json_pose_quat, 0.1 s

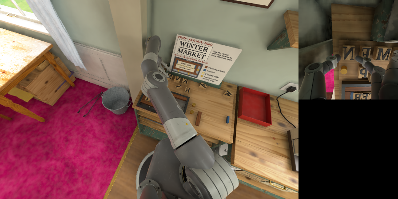R 720 394 58, 8 -6 -100, -3 -100 5, 44, tips 0 -34 176, 30 125 157, 0 33 178, -30 124 157. Base. Camera 3 180 878, 46 17 -87, 35 -94 0
{"arm": {"position": [0.720, 0.394, 0.058], "rotation": [0.028, 0.999, -0.012, 0.041], "gripper": 0.044, "thumb": [0.000, -0.034, 0.176], "index": [0.030, 0.125, 0.157], "middle": [0.000, 0.033, 0.178], "ring": [-0.030, 0.124, 0.157]}, "base": [0.000, 0.000, 0.000]}

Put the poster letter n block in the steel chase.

{"arm": {"position": [0.720, 0.394, 0.047], "rotation": [0.027, 0.999, -0.011, 0.043], "middle": [0.000, 0.032, 0.179], "ring": [-0.030, 0.124, 0.158]}}
